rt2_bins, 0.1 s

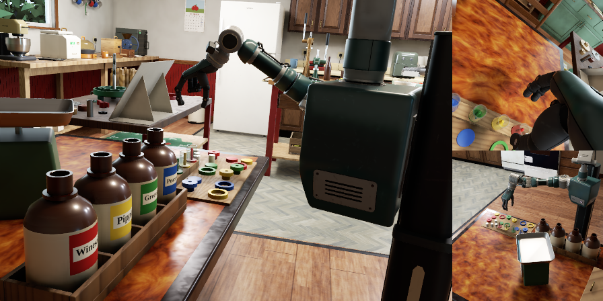R 607 -288 1012, 0 0 -100, 99 16 0, 60, tips 15 11 125, 24 86 125, 6 88 125, -10 40 65, -21 39 58. Base. Camera -111 764 1202, 47 -84 -25, -86 -50 7

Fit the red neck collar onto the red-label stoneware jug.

0 123 116 116 130 128 135 76 128 128 128 128 128 128 128 128 128 128 128 128 128 128 128 128 128 128
